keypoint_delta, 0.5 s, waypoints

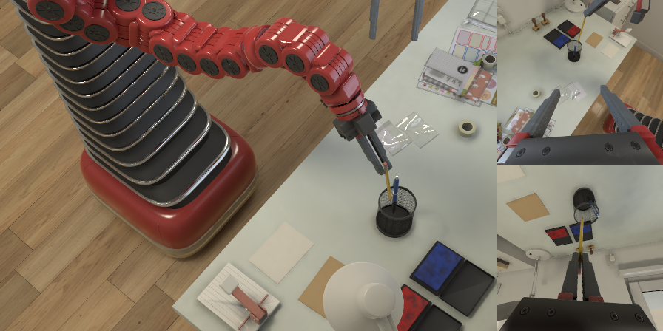R 156 1272 735, 43 78 -45, 82 -14 55, 6. L 205 1234 1039, -11 77 -63, -99 -17 -3, 80. Camera 1530, -8 86 51, 100 9 0

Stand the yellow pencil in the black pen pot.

R498574498503499502496500497 L500500500
